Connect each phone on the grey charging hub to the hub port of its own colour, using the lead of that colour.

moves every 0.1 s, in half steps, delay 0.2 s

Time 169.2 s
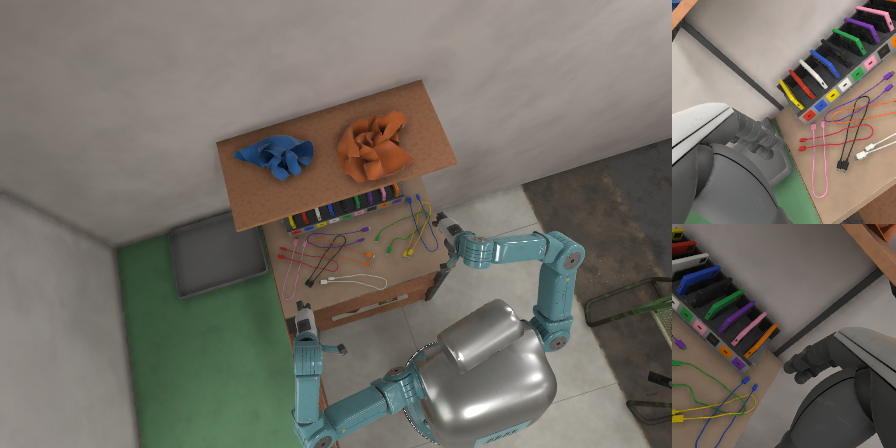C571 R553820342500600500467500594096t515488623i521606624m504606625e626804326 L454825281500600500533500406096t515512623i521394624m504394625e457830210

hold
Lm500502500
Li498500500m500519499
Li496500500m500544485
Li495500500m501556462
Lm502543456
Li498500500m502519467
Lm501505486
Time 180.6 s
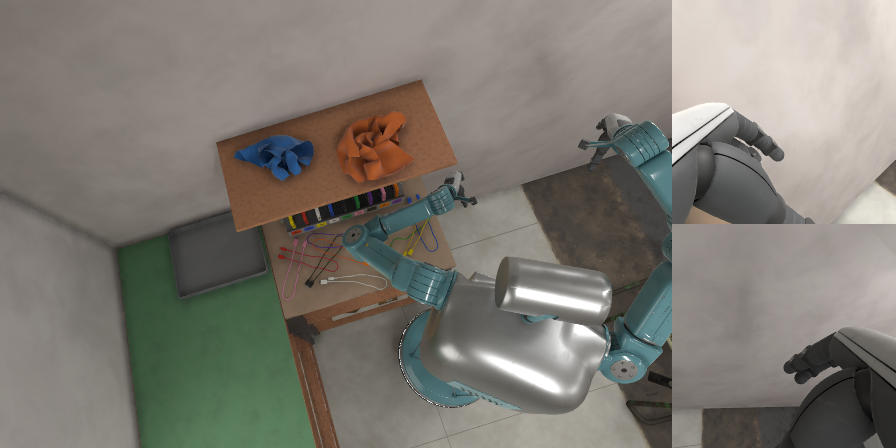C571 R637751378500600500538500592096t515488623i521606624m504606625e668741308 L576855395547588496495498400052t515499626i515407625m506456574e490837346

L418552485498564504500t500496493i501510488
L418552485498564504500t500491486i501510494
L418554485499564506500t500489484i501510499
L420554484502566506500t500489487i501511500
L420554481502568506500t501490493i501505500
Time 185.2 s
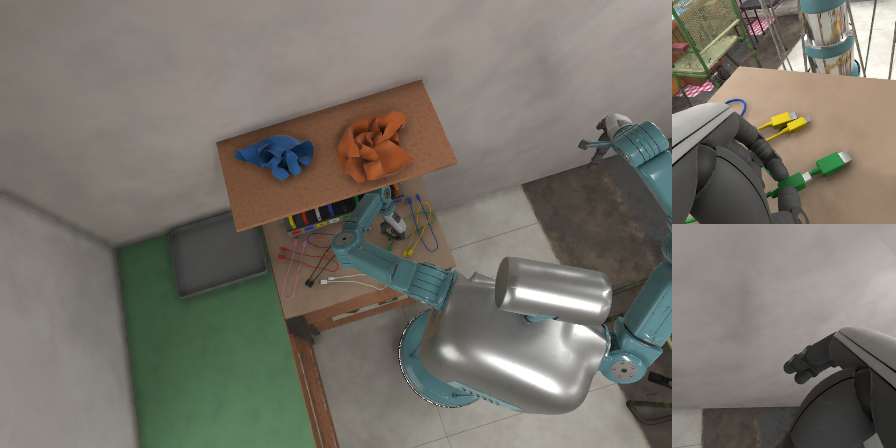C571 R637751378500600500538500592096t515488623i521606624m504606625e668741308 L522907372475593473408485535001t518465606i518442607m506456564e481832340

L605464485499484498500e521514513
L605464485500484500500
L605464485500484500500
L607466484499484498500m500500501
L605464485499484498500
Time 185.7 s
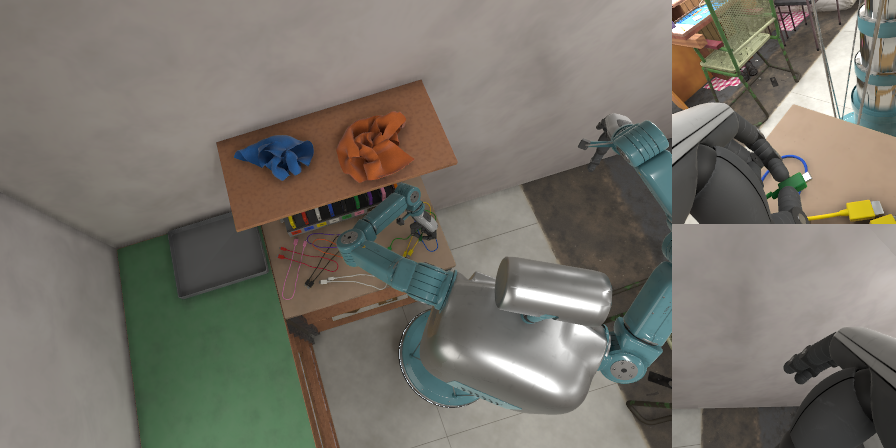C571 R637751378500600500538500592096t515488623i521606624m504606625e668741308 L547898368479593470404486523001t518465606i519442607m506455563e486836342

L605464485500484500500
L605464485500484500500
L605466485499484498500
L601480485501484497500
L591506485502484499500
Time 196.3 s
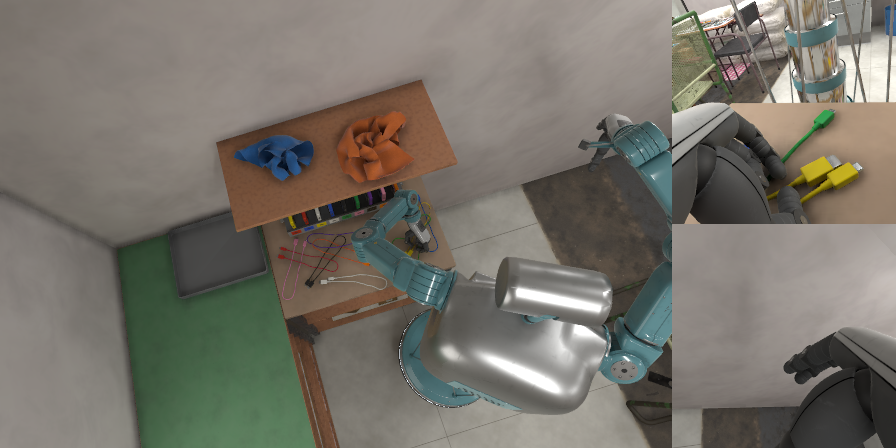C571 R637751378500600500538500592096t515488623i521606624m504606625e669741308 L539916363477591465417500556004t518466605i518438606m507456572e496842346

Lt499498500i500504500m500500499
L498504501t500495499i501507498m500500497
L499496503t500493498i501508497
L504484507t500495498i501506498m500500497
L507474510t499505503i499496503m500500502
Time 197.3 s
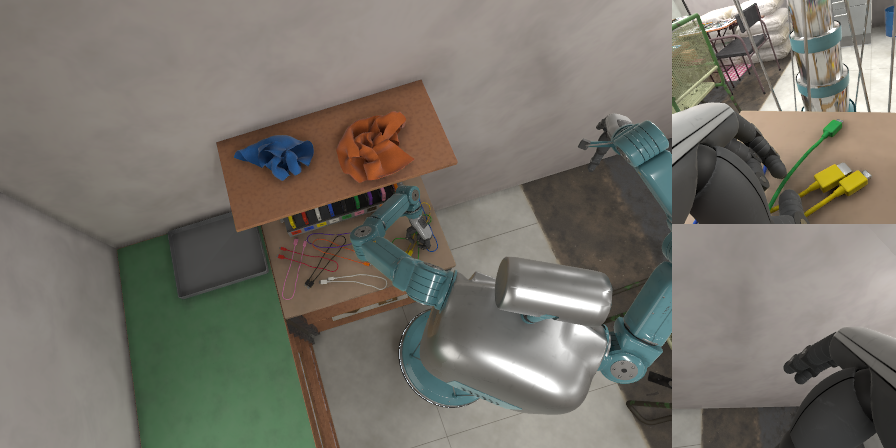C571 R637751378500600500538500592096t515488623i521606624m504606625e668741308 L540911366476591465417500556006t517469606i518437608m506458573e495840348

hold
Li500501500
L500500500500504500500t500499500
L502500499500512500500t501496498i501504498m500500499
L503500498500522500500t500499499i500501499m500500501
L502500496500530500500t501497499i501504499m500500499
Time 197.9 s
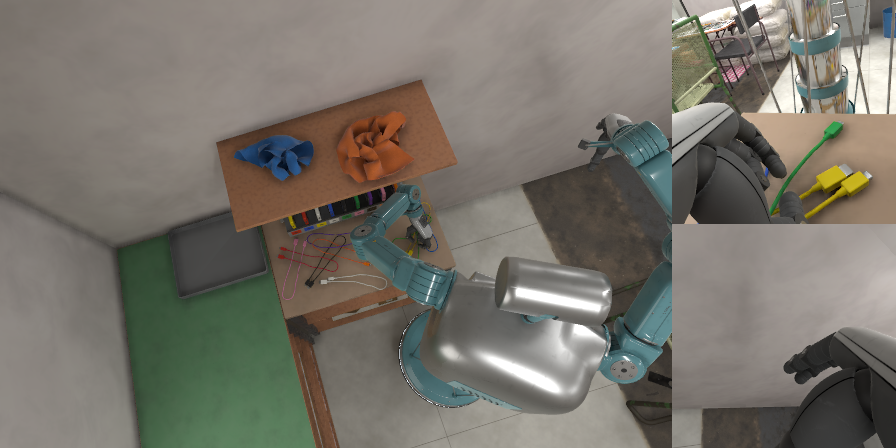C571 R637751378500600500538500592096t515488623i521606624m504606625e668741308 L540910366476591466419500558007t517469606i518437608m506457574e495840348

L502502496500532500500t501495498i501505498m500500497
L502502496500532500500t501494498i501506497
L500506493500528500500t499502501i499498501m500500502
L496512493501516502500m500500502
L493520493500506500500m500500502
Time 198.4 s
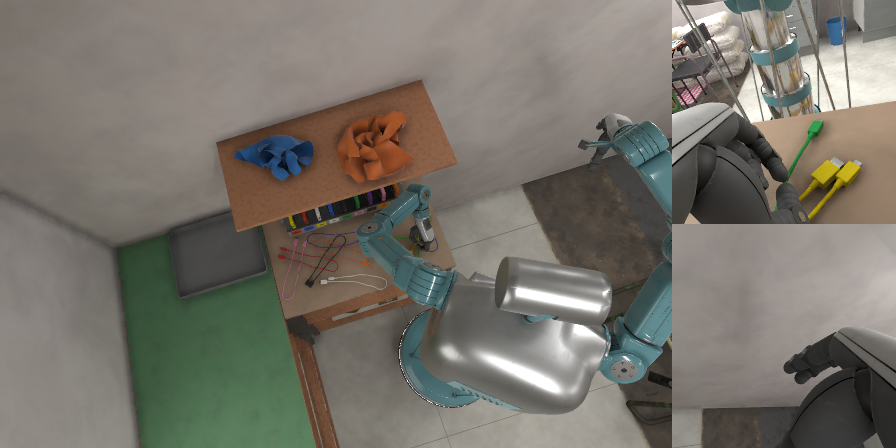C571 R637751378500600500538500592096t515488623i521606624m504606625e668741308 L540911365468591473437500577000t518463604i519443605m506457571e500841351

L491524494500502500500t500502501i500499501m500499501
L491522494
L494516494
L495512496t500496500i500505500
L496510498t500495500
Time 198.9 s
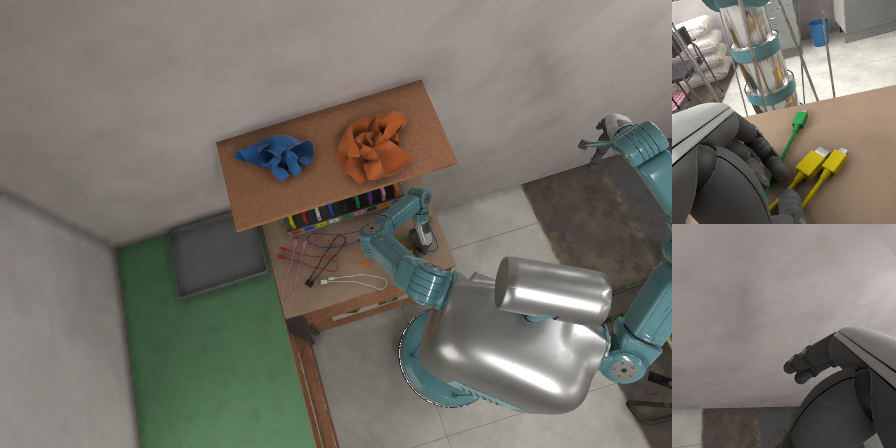C571 R637751378500600500538500592096t515488623i521606624m504606625e668741308 L539916363466591475441500581005t518467606i518439608m506456574e502843350

L496510498
L496512501i501505500
hold
L496512498i500504501
Lt499498501i500504501
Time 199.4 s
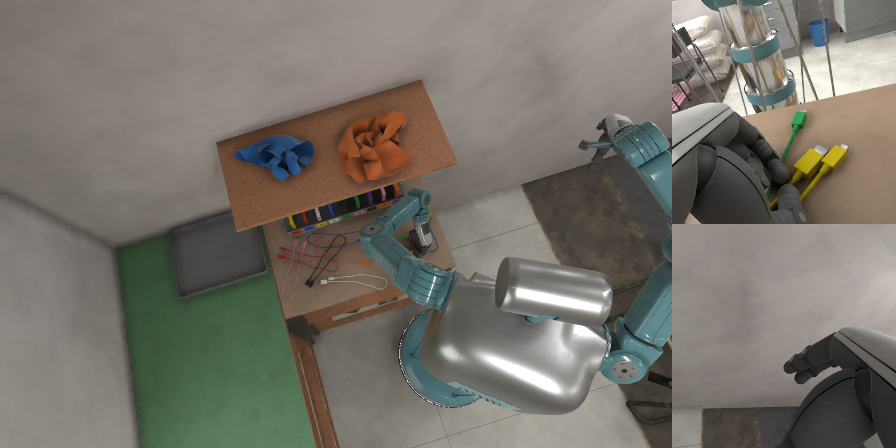C571 R637751378500600500538500592096t515488623i521606624m504606625e669741308 L539916363466591475441500581000t519463606i519444607m506456574e502843350

hold
Lt499497501i500504501
Li500504500
L498500501500500500500t499496501
Lt499500500i500501500
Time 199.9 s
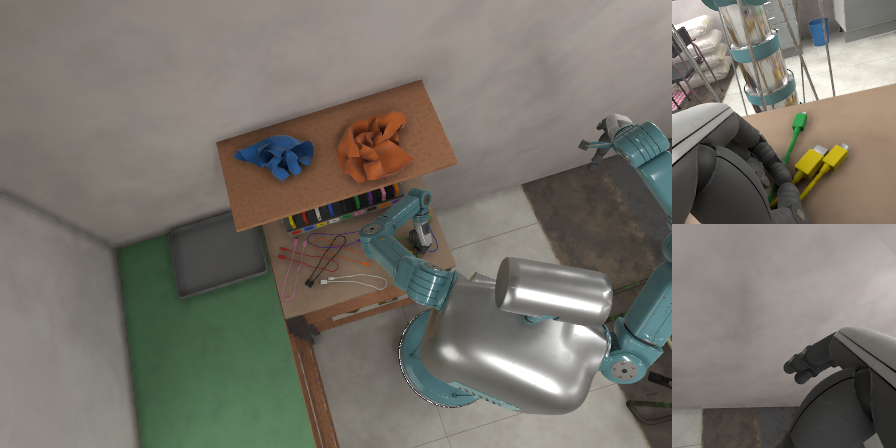C571 R637751378500600500538500592096t515488623i521606624m504606625e669741308 L539916363466591475441500581000t519462606i519448608m506456574e502843350

Lt500498498i501503498m500500498
L500504500t500498498m500500497
L500500500m500500497
Lm500500497
Lm500500497
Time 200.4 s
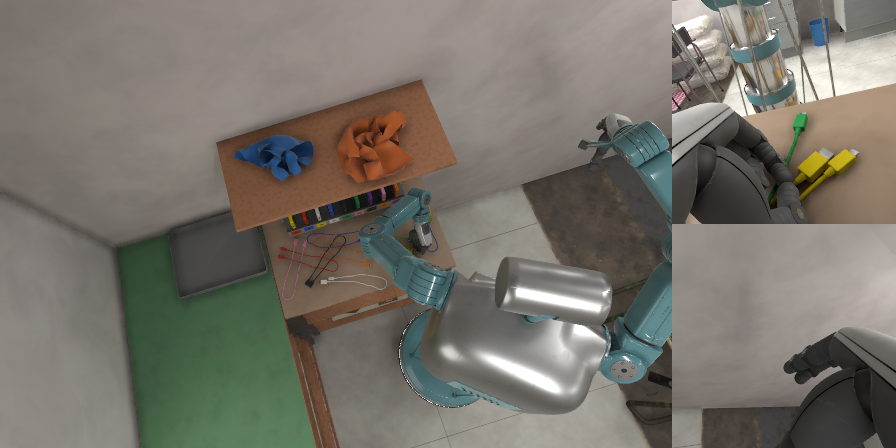C571 R637751378500600500538500592096t515488623i521606624m504606625e668741308 L539916363466591475441500581000t519462606i520448608m506456571e502843350

hold
hold
L497504499t499498499i500501499
L497510499t499502500i499496500m500500503
L496510498t499506500i498490500m500500502
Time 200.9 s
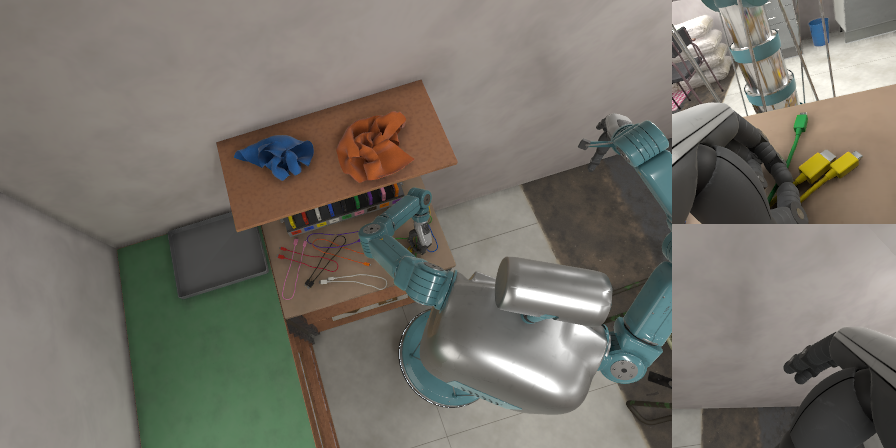C571 R637751378500600500538500592096t515488623i521606624m504606625e668741308 L539916363466591475441500581000t519462606i520448608m506456569e501843350

Lt499508501i498489500m500500502
L497508499t499509502i498489501m500500502
Lt499509503i498491502m500500502
Lt499508503i499492503m500500502
Lt499507503i499493503m500500502
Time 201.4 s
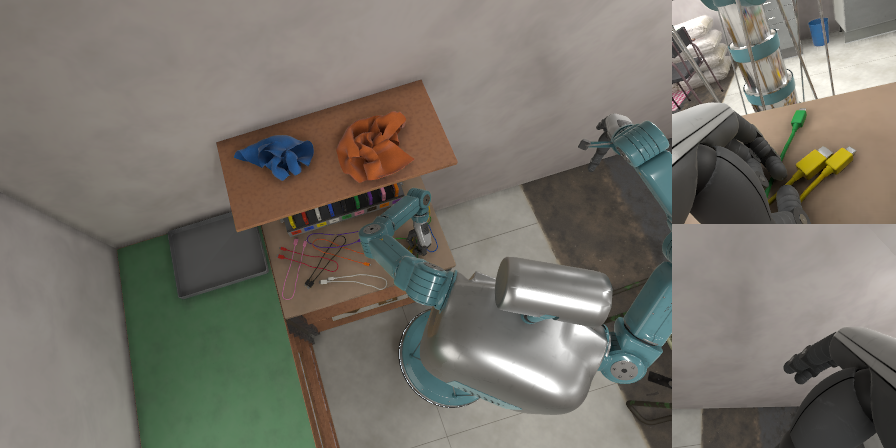C571 R637751378500600500538500592096t515488623i521606624m504606625e668741308 L538916363467591475441500581003t518466604i518439606m506456572e502843350

Lt499503502i500499502
Lt499498500i500503500m500500499
L500504500t500495499i501506499m500500497
L501498502t500494498i501507498
L505488504m500500497
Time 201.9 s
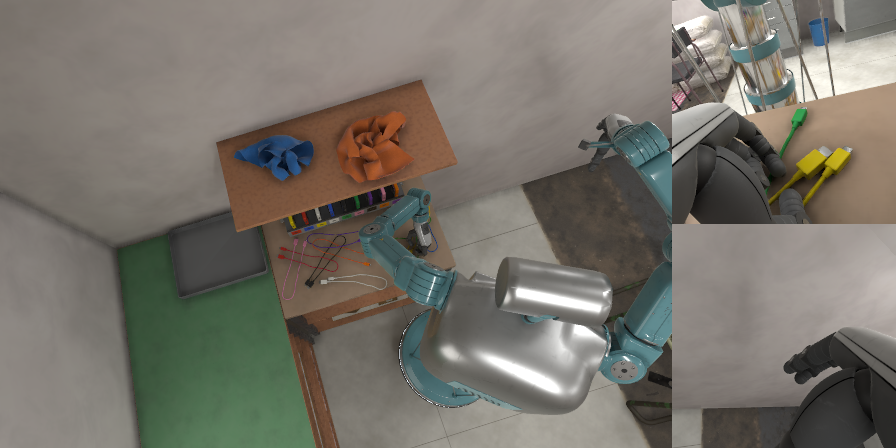C571 R637751378500600500538500592096t515488623i521606624m504606625e669741308 L538916363467591475441500581006t519468605i518437606m506456573e502843350

L510476508t499504502i499496502m500500502
L510472508m500501503
L509478506
L505486504m500500502
hold
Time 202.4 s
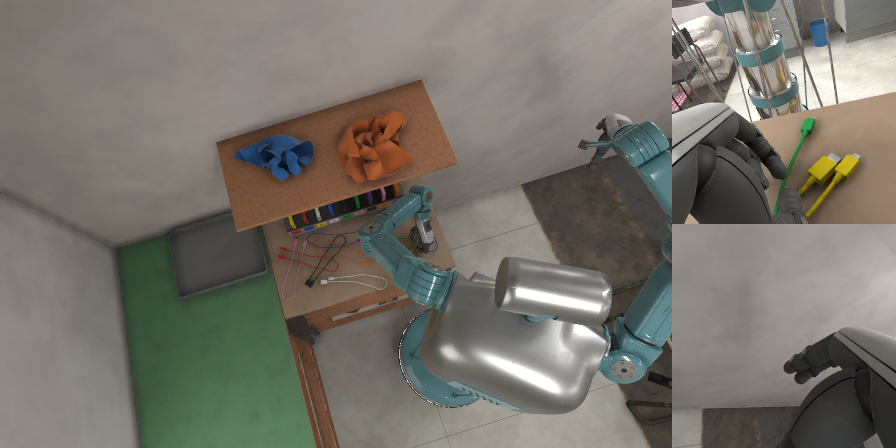C571 R637751378500600500538500592096t515488623i521606624m504606625e668741308 L540912364466591475441500581005t518468606i518438607m506457573e501842351

hold
hold
L497502492502492506500t500502500i500498500
L493502486504482514500
L489502481505474518500
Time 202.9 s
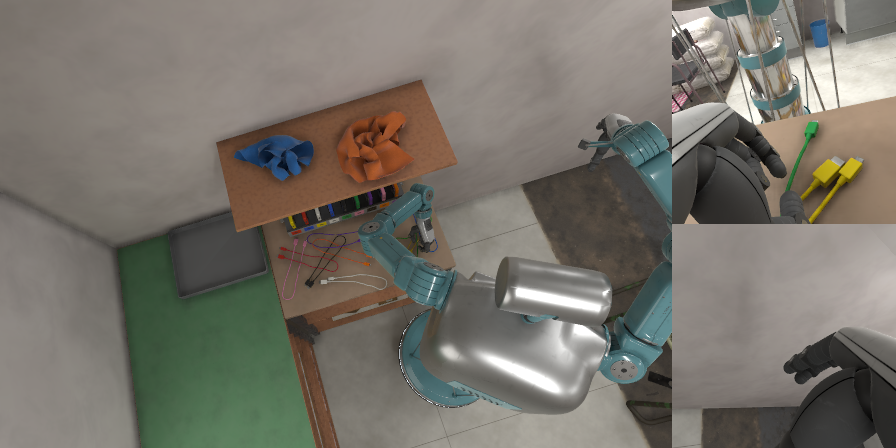C571 R637751378500600500538500592096t515488623i521606624m504606625e668741308 L540910364466590475439499579007t518469606i518436608m506457574e501841351

L487502480506472520500
L485508481503478515500
L484516484501486509500
L487522487
L487522492
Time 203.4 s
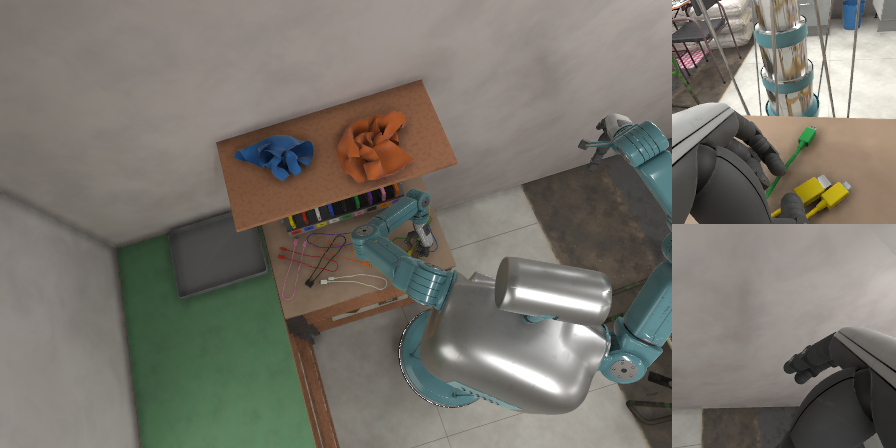C571 R637751378500600500538500592096t515488623i521606624m504606625e668741308 L537912359458586471426487566010t518471606i518435608m506457574e495840347

L488520493
L493516493t500497500i500503500
L495512496t500495500i500504501
L493512497
Lt500502500i500503502
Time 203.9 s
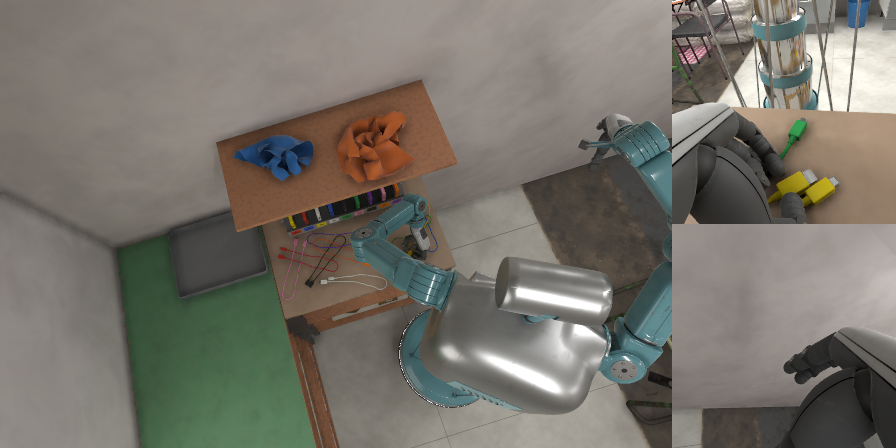C571 R637751378500600500538500592096t515488623i521606624m504606625e669741308 L535916358459586470425487565007t518469606i518438606m506457574e495841346

L492514498i500503501
Lt499502500i499499501
Lt500497499i500501500m500500499
Lt500493498i500503499m500500497
L491512501t501492497i501506499
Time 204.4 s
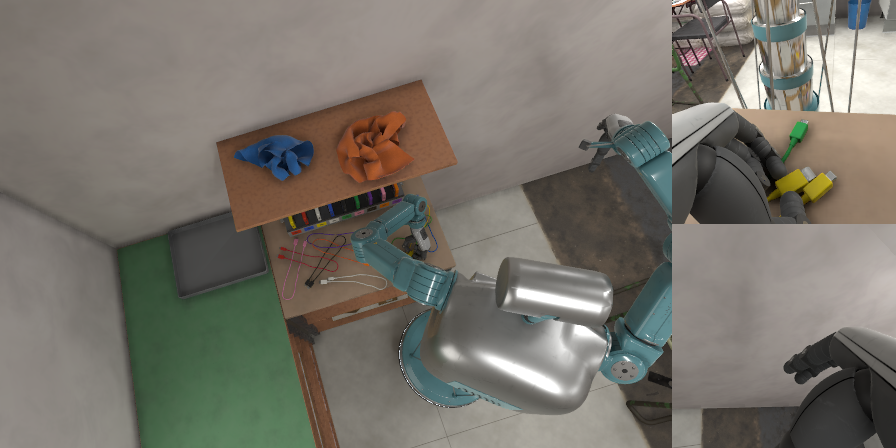C571 R637751378500600500538500592096t515488623i521606624m504606625e669741308 L535916357460586470425488565006t518469606i519440606m506457574e495841346

Lt500493497m500500497
Lm500500497
Lt500493497m500500497
Li500507498m500500497
L492506498m500500497
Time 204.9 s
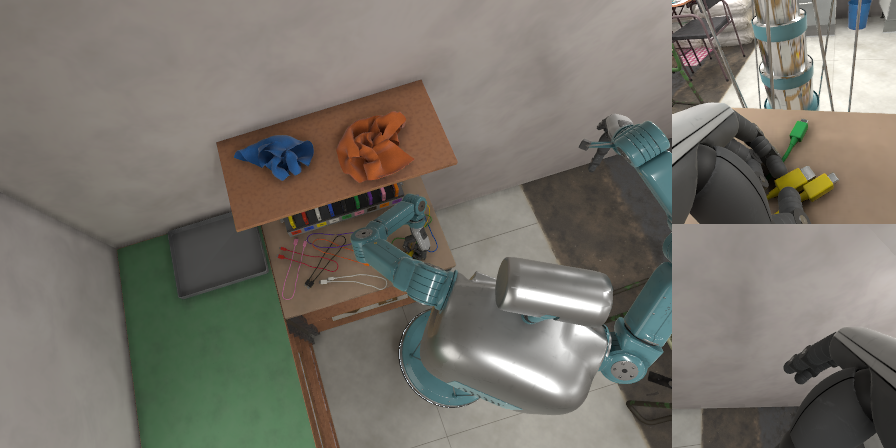C571 R637751378500600500538500592096t515488623i521606624m504606625e669741308 L535916358460586470425488565003t518466605i519439606m507456570e495841346

L492496498m500500497
L496476501499496506500
L504452502496490508500t500493497i501508497m500500497
L515430504491482508500t500495498i501506498
L522416504487474509500t500497500i501504499m500499498
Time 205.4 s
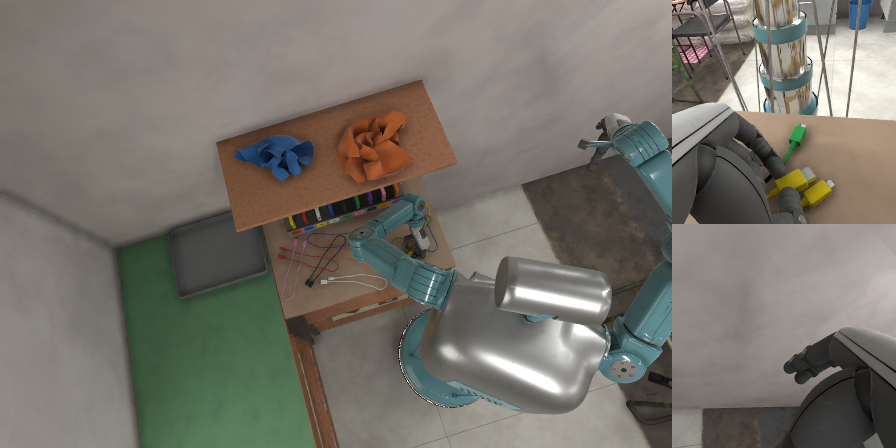C571 R637751378500600500538500592096t515488623i521606624m504606625e668741308 L534912358458585468424486564003t518466605i518440607m507456566e493840346

L523410509483470511500t500497499
L524412515481468511500t500496499i501505498m500499499
L528424534481460508500t501495497i501505497
L530438555483454507500t501494497i501506497
L531448571484450506500t501493496i501507496
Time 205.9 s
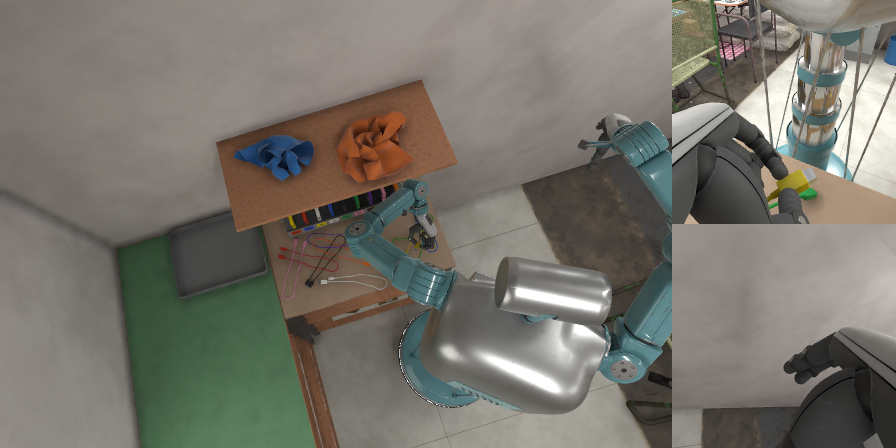C571 R637751378500600500538500592096t515488623i521606624m504606625e668741308 L540890359462576448412486545003t518466606i518440608m507455563e491835349

L531452575485448503500t500492496i501508496
L532452577484448501500t500493497i501507497
L532452577484448501500t500492496i501508496
L532452577484448498500t501493497i502507497
L531454575486448497500t501492496i501508496
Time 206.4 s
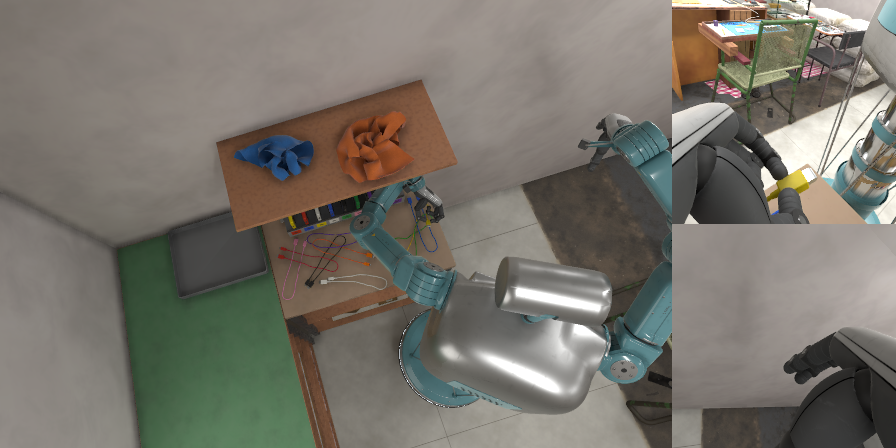C571 R637751378500600500538500592096t515488623i521606624m504606625e668741308 L550876377489566425401487503003t518466606i518440608m507455563e496833355

L526460564488456496500e507486514
L521470549491468497500t501491496i501509496
L512482528496480498500t501492496i502508496
L504494509t501495498i501505498
Lt501496498i501504498
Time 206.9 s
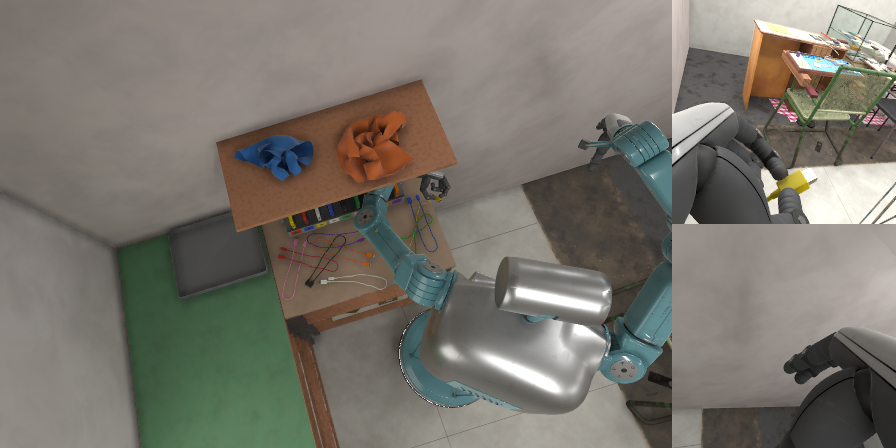C571 R637751378500600500538500592096t515488623i521606624m504606625e668741308 L558865393520556420406487467003t518466606i518440608m507455563e500830360

hold
Lt500496498m500500501
hold
hold
L505512489500504500500
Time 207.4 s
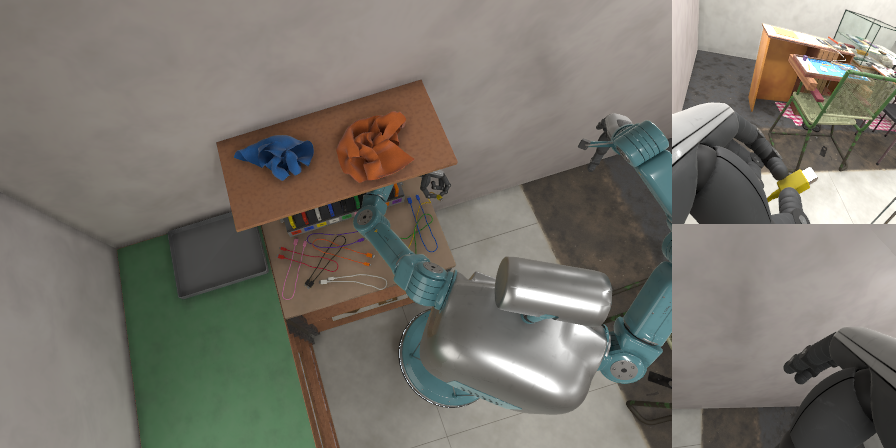C571 R637751378500600500538500592096t515488623i521606624m504606625e668741308 L558865394522557421407488465003t518466606i518440608m507455563e499830359

L510528479500510500500
L517544464500516500500
L520552455500520500500
L521558449500522500500
L521560449500522500500
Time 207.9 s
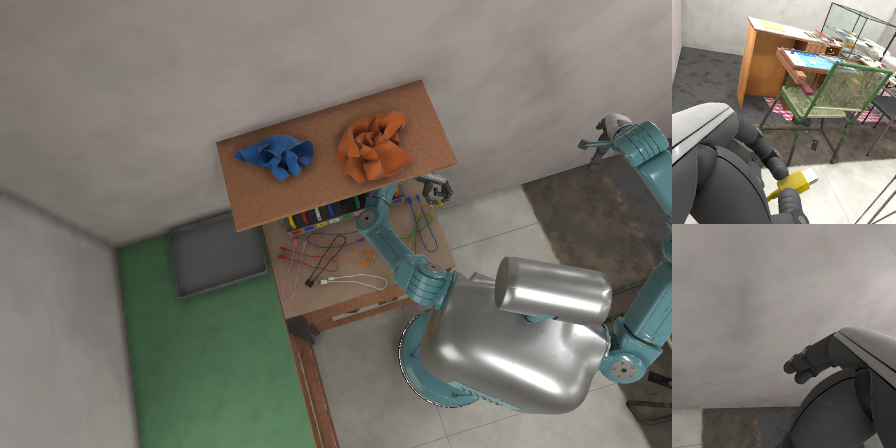C571 R637751378500600500538500592096t515488623i521606624m504606625e668741308 L560871389516557419404488473003t518466606i518440608m507455564e501833359

L524562450500524500500
L523562451500524500500
L521560449501522502500
L521560449501522502500
L521560449500524500500
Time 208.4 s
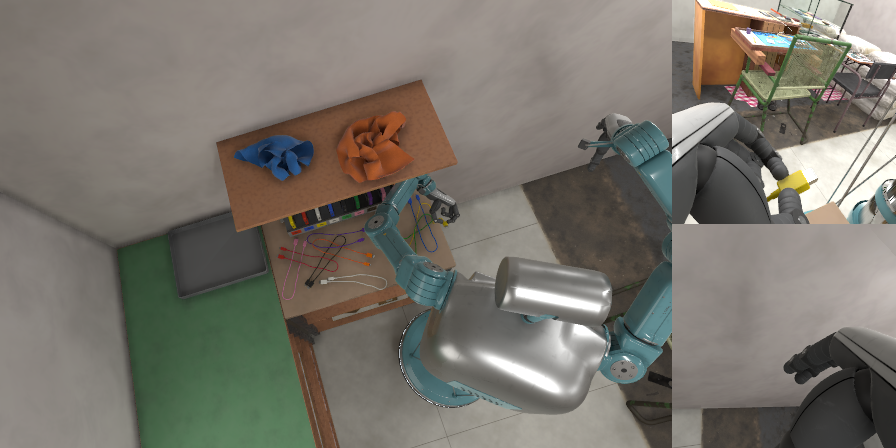C571 R637751378500600500538500592096t515488623i521606624m504606625e668741308 L565887375498556417401488494003t518466606i518440608m507455564e508840357

L518560452500526500500t501495498
L510558457500536500500i501505497
L502556463500546500500t501494497i501506497m500500499
L493554468500552500500t501493497i501507497
L489552473503552501500t501492496i501508496
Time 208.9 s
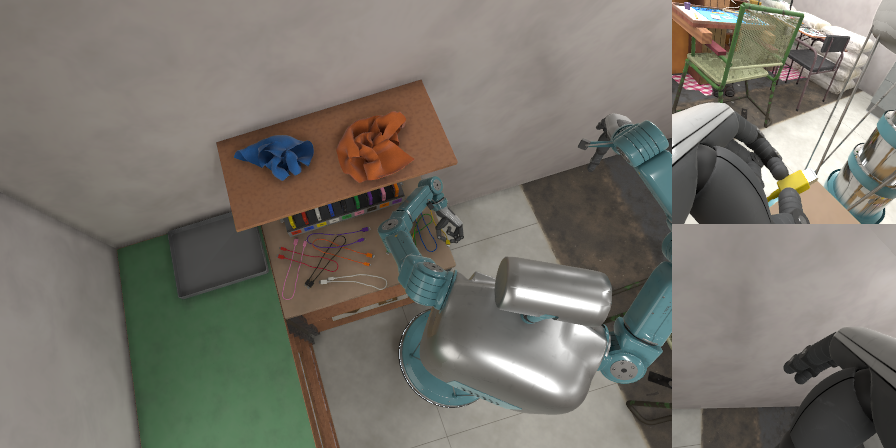C571 R637751378500600500538500592096t515488623i521606624m504606625e668741308 L569903363476556421403488521003t518466606i519440608m507455564e518846355

L491544482503538501500t501491496
L496534491500522500500
L498524497500510500500
L500516500t500494497i501506497
Li501505497
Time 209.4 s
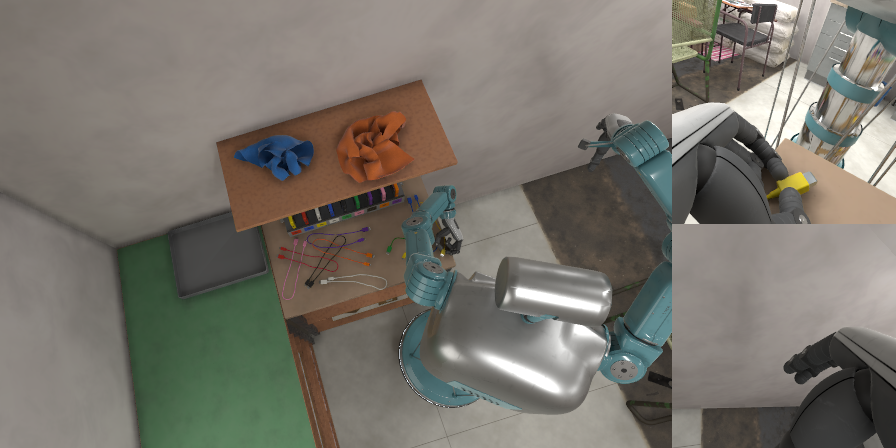C571 R637751378500600500538500592096t515488623i521606624m504606625e668741308 L566914358451556433415488552003t519467606i518441608m507455563e538847357

L498510501i501505497
Lt500492496i501506497
Lt500491496i501507497
Lt499490495
L499508498506498501500
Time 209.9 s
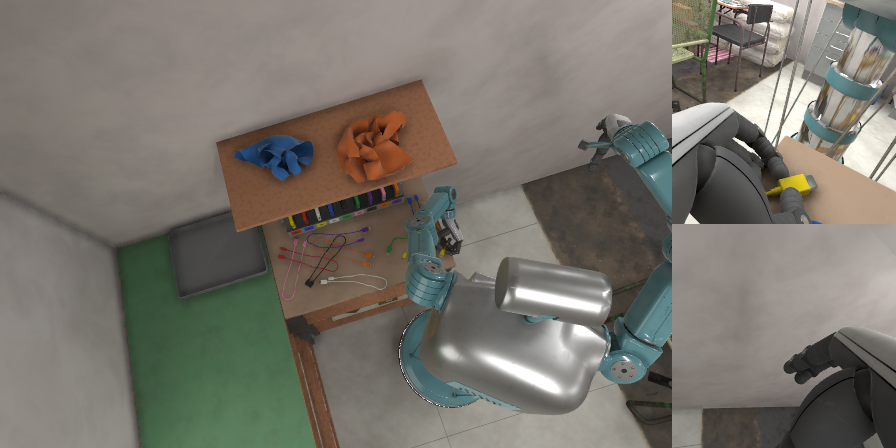C571 R637751378500600500538500592096t515488623i521606624m504606625e668741308 L566915358452557434415489552004t519467606i519441607m507455563e540847357

L497506495517498496500
L493504493528498491500e399508486
L489500488537496487500
L487498485542496484500
L484498484544494483500
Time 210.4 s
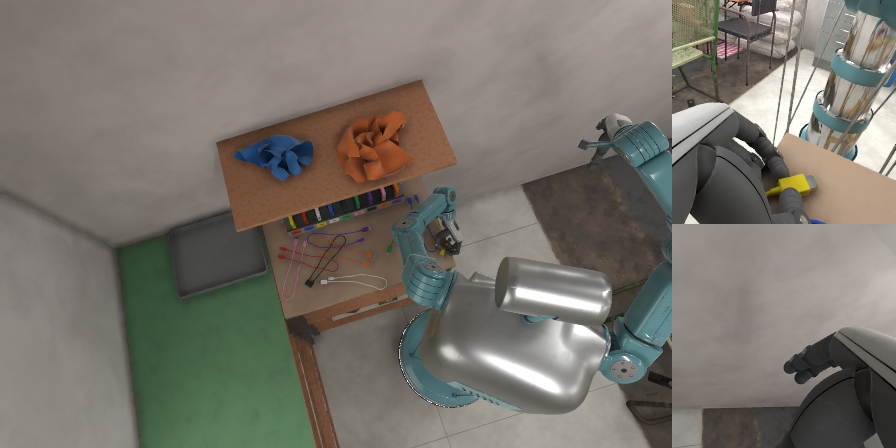C571 R637751378500600500538500592096t515488623i521606624m504606625e669741308 L566915358456569442414486550003t518467606i519441608m507455563e528848356

L486496486542494484500
L491498489531496489500
L496502493517498493500
Lt501492496
Lt502491496
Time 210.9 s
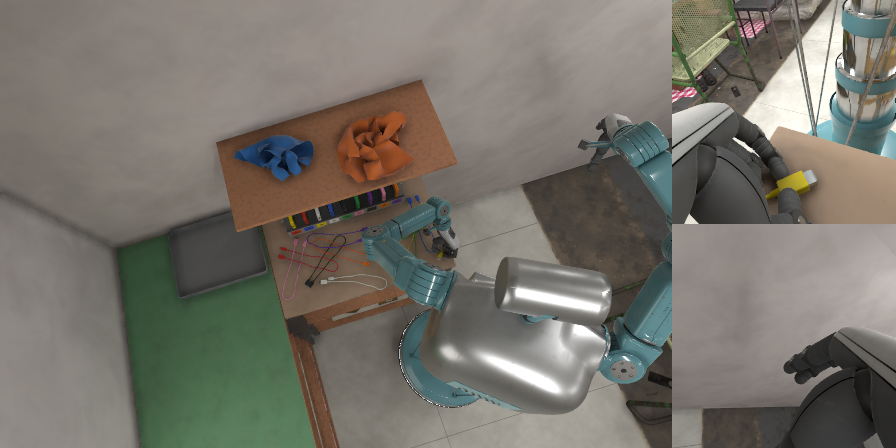C571 R637751378500600500538500592096t515488623i521606624m504606625e668741308 L564915356468589469411482541003t517466606i519440608m507455563e503845348

Li501508496
hold
L500500500500500500500
hold
hold
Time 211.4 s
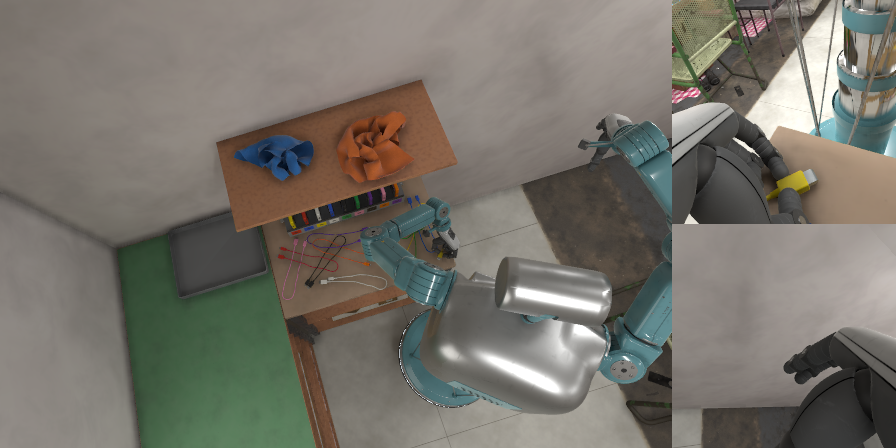C571 R637751378500600500538500592096t515488623i521606624m504606625e668741308 L564915356468590469411482541003t518466606i519440608m507455563e502845348

hold
hold
Lt500495498i500505498
Lt500499500i500501500
Lt500501500i500499500
Lt500502500i500498500
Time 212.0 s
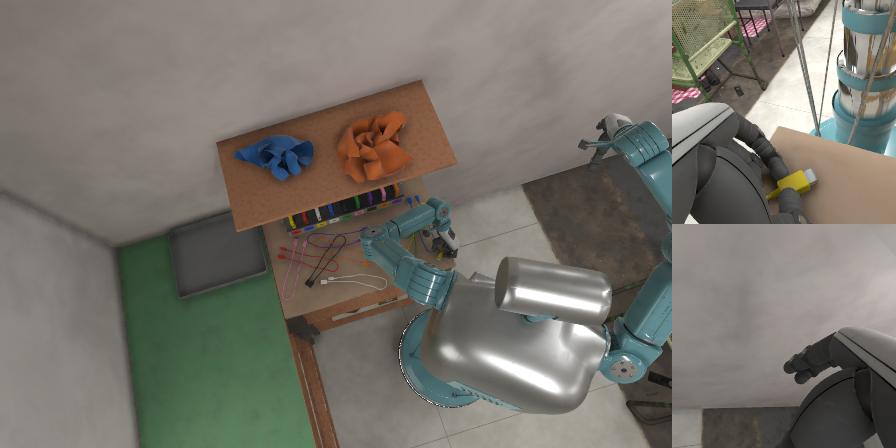C571 R637751378500600500538500592096t515488623i521606624m504606625e668741308 L564915356468590469411482541003t518466606i519440608m507455563e502845348

Lt500503501i500497500
Lt500504501i500497500
Lt500502500i500496500
Li500496500
hold
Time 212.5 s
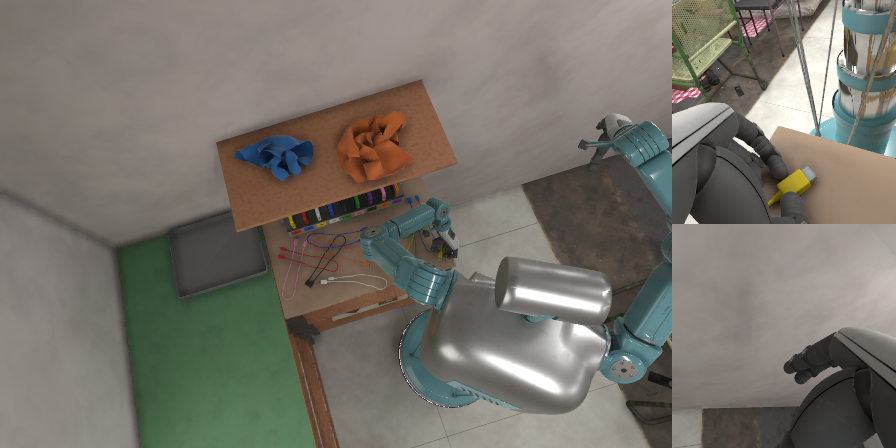C571 R637751378500600500538500592096t515488623i521606624m504606625e668741308 L564915356468590469411482541009t518471607i519437608m507455563e502845348

Li500497501
L501498502
L504490502
L509480506
L512468511i499501500m500501505
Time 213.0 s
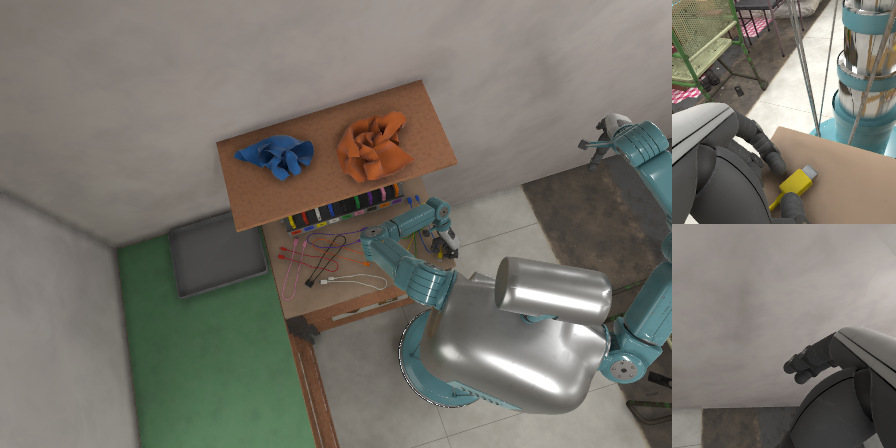C571 R637751378500600500538500592096t515488623i521606624m504606625e668741308 L564914357468590469411482541011t518470606i519434608m507455563e502845348

L513464513m500501506
L509470511i499502499m500500506
L506480506m500500506
Lm500500505
Lm500500504
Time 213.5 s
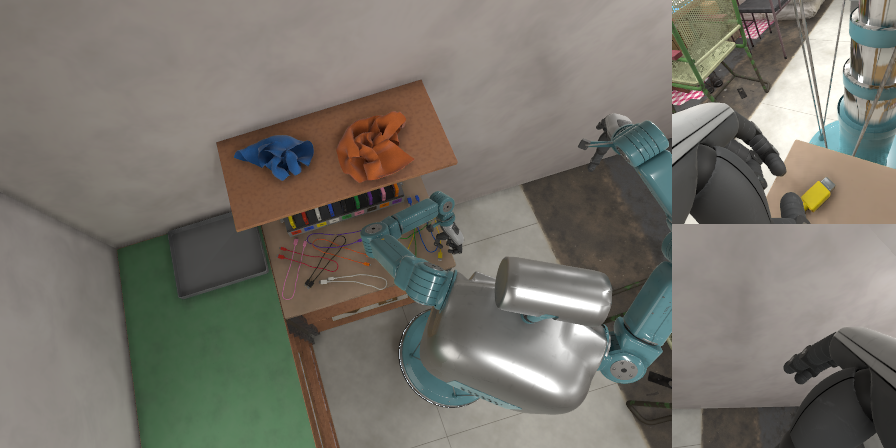C571 R637751378500600500538500592096t515488623i521606624m504606625e668741308 L566907359468590469411482541009t518470606i518435608m507456570e503843351

L500500500
Lt500501500
L500500500500498500500m500500501
L500496500499488498500
L498492501499474498500
L483488504498458497500
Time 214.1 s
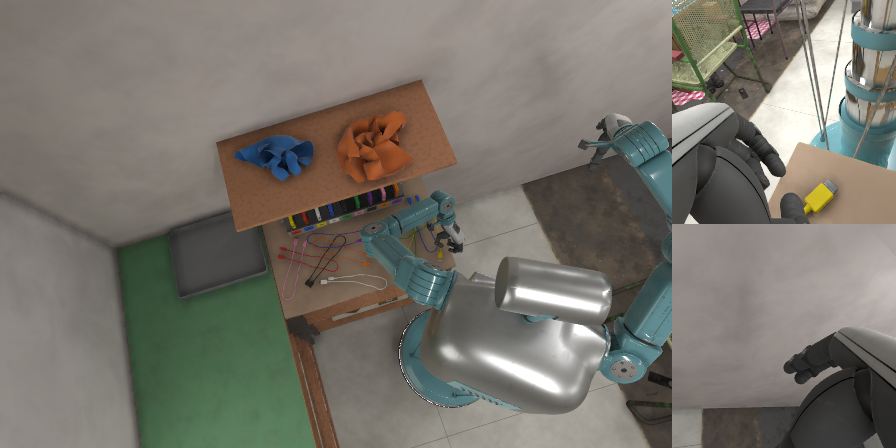C571 R637751378500600500538500592096t515488623i521606624m504606625e668741308 L567906359469590468409483538010t518471606i518435608m507456574e502843350

L464488507497444495500
L437488513497438495500
L413492517497438495500
L400494519497438495500
L395496520497438495500
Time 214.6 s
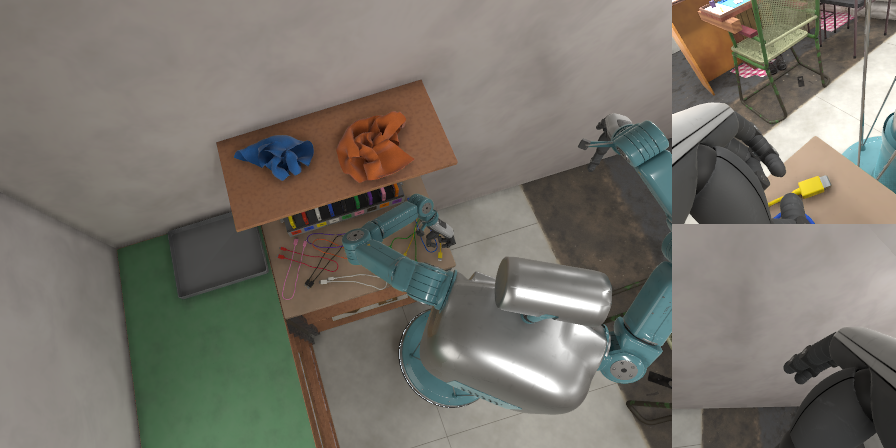C571 R637751378500600500538500592096t515488623i521606624m504606625e668741308 L555903361491589456401487492010t518471606i518435608m507456574e483834341

L396496521498438494500
L398496520500440493500
L413496517499448496500
L431498512501460497500
L442498510501466497500e489442505
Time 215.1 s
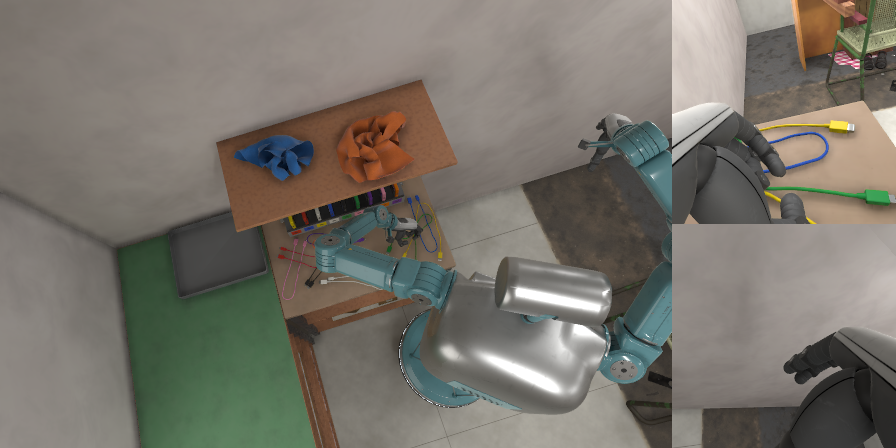C571 R637751378500600500538500592096t515488623i521606624m504606625e668741308 L532902366518589457416491446010t518471606i518435608m507456574e469816333

L448500508499468498500e494446513
L460500508499474498500e496464508
L472500505499480498500e493486493
L475500502501484497500
L472500502502484499500
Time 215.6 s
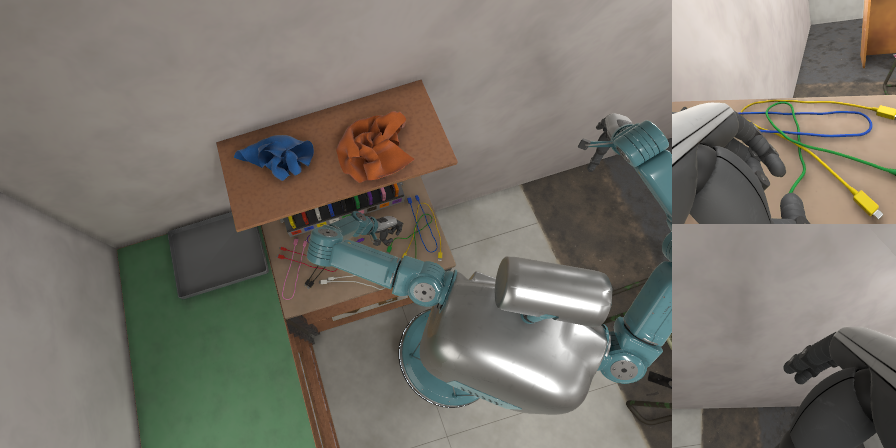C571 R637751378500600500538500592096t515488623i521606624m504606625e669741308 L519901370531588465434493425010t518471606i518435608m507456574e466802333

L472498505500484500500
L472498505500484500500
L474500505501484497500e491512465
L461500507501476497500e488520443
L430496514502458496500e488530417
